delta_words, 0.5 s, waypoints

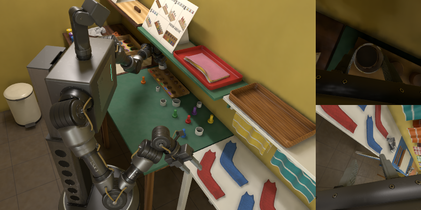R 188 885 624, 68 72 -14, 70 -69 -15, 50. L 91 1103 1755, 32 91 27, 65 0 -76, 59. Base. Camera 1155, 3 66 75, 100 -5 0

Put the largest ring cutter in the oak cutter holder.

R up 1 L down 11 close 3 B500500500
